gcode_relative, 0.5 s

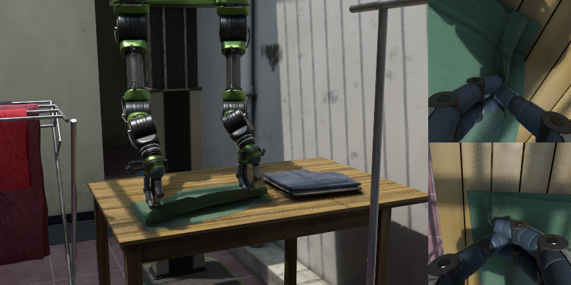R 681 -307 870, 0 0 -100, -99 -14 0, 0, tips 0 0 143, 12 2 146, -12 1 145. L 595 52 859, 0 0 -100, 93 37 0, 0, tips 0 4 146, 12 -6 147, -12 -6 147. Base. Camera 2100 -666 1328, -92 36 -18, 37 93 -1

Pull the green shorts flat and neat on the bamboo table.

T1 G91 G1 X19.0 Y2.2 Z-26.1 A0.0 B0.2 C0.0 S0.0
T2 G91 G1 X13.2 Y-0.7 Z-16.3 A-0.1 B-0.2 C0.9 S0.0
